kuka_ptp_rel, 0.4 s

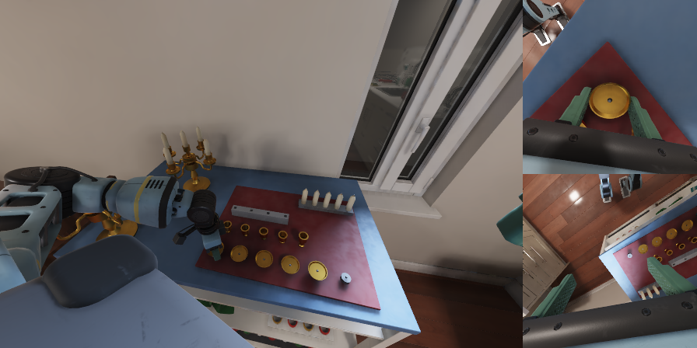R joints 139 34 -67 109 127 -115 88, 334 -147 480, 0 0 -100, 0 100 0, 110. L joints 89 72 -95 121 70 -71 16, 369 346 31, 1 0 -100, 60 80 0, 57. Torso joints 451. Base. Head 30 36. Camera 163 44 590, 70 40 -59, 50 -87 0

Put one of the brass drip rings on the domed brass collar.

R: PTP_REL {A1 0.04, A2 -0.04, A3 0.01, A4 0.05, A5 0.05, A6 0.02, A7 0.09}
L: PTP_REL {A1 3.42, A2 6.72, A3 3.54, A4 3.93, A5 5.41, A6 -4.35, A7 -4.55}
L: GRIP(47.0)
